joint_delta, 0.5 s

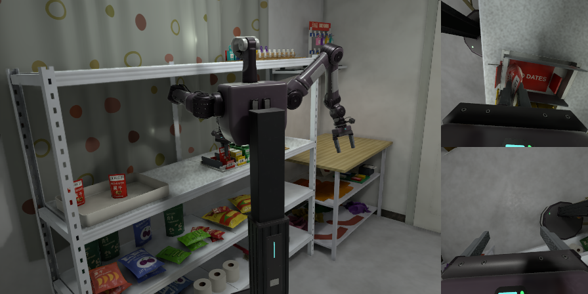R joints 9 137 -75 119 -38 14 78, 73 -593 125, -29 -9 -95, -20 98 -4, 110. L joints 98 13 -110 100 -69 4 -69, 419 -1 91, 0 -2 -100, 91 41 -1, 12. Torso joints 936. Base. Camera -1351 656 633, 91 -32 -26, -35 -94 -5

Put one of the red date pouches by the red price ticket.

R500500500500500501500500 L490489492486501496497499 B500500500
